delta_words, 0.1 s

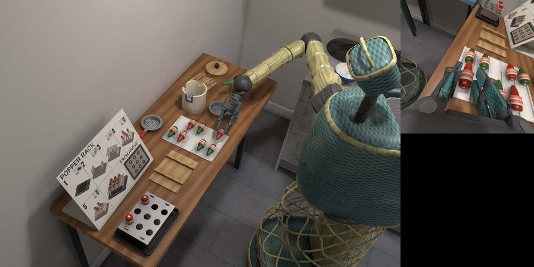R 198 1387 1305, -37 63 -68, -90 -6 43, 32. Base. Camera 1464, 5 74 67, 100 -6 0

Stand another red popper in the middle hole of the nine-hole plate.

R left 13 up 36 near 20 tipaway 7 ccw 5 tipleft 2 close 2 B500500500
